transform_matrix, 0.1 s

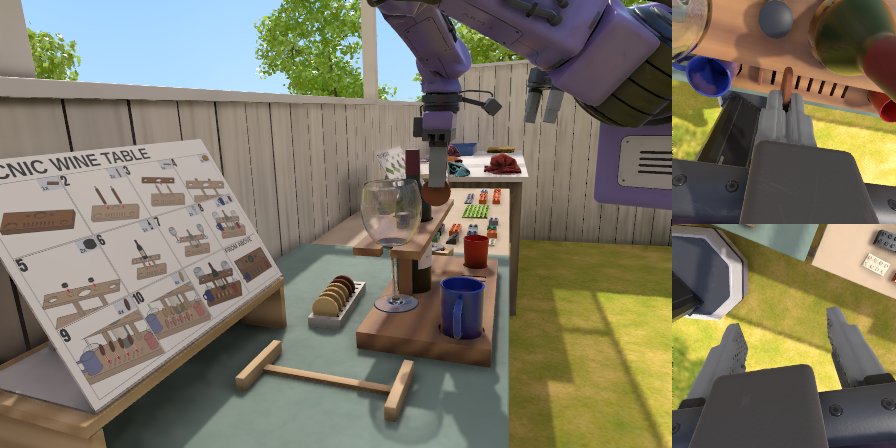R 429 -296 1125, 10 18 -98, 87 -50 -1, 70. L 401 147 1030, 4 3 -100, 50 -86 -1, 5. Base. Camera -105 809 1153, 75 -62 -24, -64 -76 -5
right matrix: 0.491 0.866 0.098 0.429 0.846 -0.500 0.184 -0.296 0.209 -0.007 -0.978 1.125; gripper: 0.070
left matrix: 0.864 0.502 0.038 0.401 0.501 -0.865 0.028 0.147 0.047 -0.005 -0.999 1.030; gripper: 0.005
base: 0.000 0.000 0.000

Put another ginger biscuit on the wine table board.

right matrix: 0.491 0.866 0.099 0.430 0.846 -0.501 0.185 -0.297 0.210 -0.007 -0.978 1.125
left matrix: 0.869 0.487 0.087 0.367 0.485 -0.873 0.047 0.116 0.099 0.002 -0.995 0.985; gripper: 0.006
